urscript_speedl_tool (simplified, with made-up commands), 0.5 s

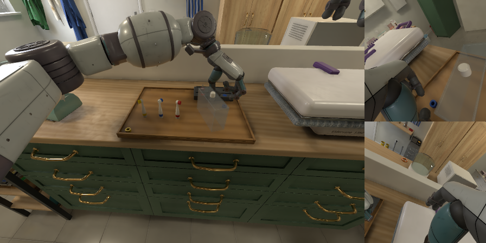R 349 24 384, 0 100 0, 31 0 95, 119, tips 21 -14 152, 30 130 154, 6 130 155. L 164 298 495, 4 100 0, -92 3 40, 15, tips 24 -33 133, 25 -84 135, 8 -54 92. Camera 345, 0 65 76, 100 0 0

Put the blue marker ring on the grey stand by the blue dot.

right: speedl(in_tool([0.000, 0.000, 0.000, 0.00, 0.00, 0.00]), a=5)
right: rq_move(0)
right: set_thumb([0.000, 0.000, 0.000])
right: set_index([0.000, 0.000, 0.000])
right: set_middle([0.000, 0.000, 0.000])
left: speedl(in_tool([0.000, 0.000, 0.013, 0.00, 0.00, 0.00]), a=5)
left: rq_move(222)
left: set_thumb([0.000, 0.000, 0.000])
left: set_index([0.000, 0.000, 0.000])
left: set_middle([0.000, 0.000, 0.000])
